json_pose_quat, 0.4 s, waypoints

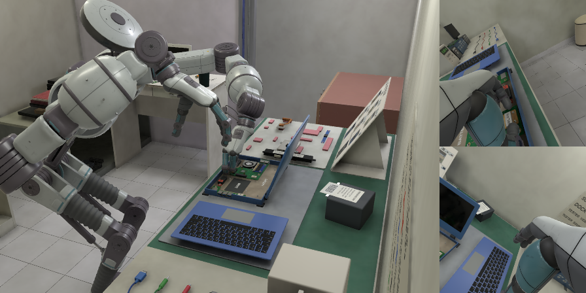R 560 -536 311, 1 0 -100, 97 -25 1, 119, tips 21 -14 152, 30 130 154, 6 130 155. L 611 -178 16, -8 1 -100, 24 97 -1, 18, tips 24 -31 133, 25 -85 135, 9 -54 89. Base. Camera 718 -1581 754, -9 91 -41, 100 10 -1
{"right": {"position": [0.560, -0.536, 0.311], "rotation": [0.004, 0.789, 0.614, 0.002], "gripper": 0.119, "thumb": [0.021, -0.014, 0.152], "index": [0.030, 0.130, 0.154], "middle": [0.006, 0.130, 0.155]}, "left": {"position": [0.611, -0.178, 0.016], "rotation": [0.042, -0.119, -0.992, -0.001], "gripper": 0.018, "thumb": [0.024, -0.031, 0.133], "index": [0.025, -0.085, 0.135], "middle": [0.009, -0.054, 0.089]}, "base": [0.000, 0.000, 0.000]}

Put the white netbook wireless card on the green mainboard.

{"left": {"position": [0.612, -0.178, 0.024], "rotation": [0.035, -0.117, -0.993, 0.004], "gripper": 0.016, "thumb": [0.024, -0.034, 0.133], "index": [0.026, -0.082, 0.135], "middle": [0.009, -0.054, 0.092]}}
